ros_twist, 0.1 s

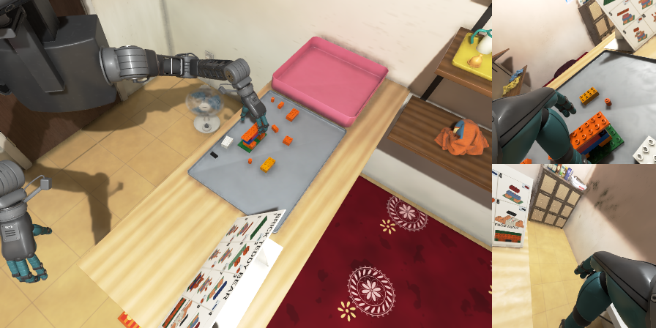R 637 10 1011, 0 0 -100, 100 0 0, 96, tips 15 -12 123, 21 106 124, 4 106 125, -13 107 122. L 200 659 885, 0 0 -100, -81 -59 0, 84, tips 15 4 125, 23 -94 126, 6 -97 125, -10 -40 66. Base. Camera 950 424 1781, -53 16 -83, 21 98 5

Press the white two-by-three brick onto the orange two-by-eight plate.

right_twist: {linear: {x: 0.000, y: 0.000, z: 0.000}, angular: {x: 0.00, y: 0.00, z: 0.00}}
right_gripper: {position: 0.096}
right_thumb: {thumb_x: 0.000, thumb_y: 0.000, thumb_z: 0.000}
right_index: {index_x: 0.000, index_y: 0.000, index_z: 0.000}
right_middle: {middle_x: 0.000, middle_y: 0.000, middle_z: 0.000}
right_ring: {ring_x: 0.000, ring_y: 0.000, ring_z: 0.000}
left_twist: {linear: {x: 0.003, y: -0.115, z: 0.012}, angular: {x: 0.01, y: 0.00, z: -1.34}}
left_gripper: {position: 0.077}
left_thumb: {thumb_x: -0.001, thumb_y: 0.049, thumb_z: 0.010}
left_index: {index_x: -0.001, index_y: -0.058, index_z: 0.006}
left_middle: {middle_x: 0.000, middle_y: -0.042, middle_z: 0.000}
left_ring: {ring_x: 0.000, ring_y: 0.000, ring_z: 0.000}
cmd_vel: {linear: {x: 0.000, y: 0.000}, angular: {z: 0.00}}
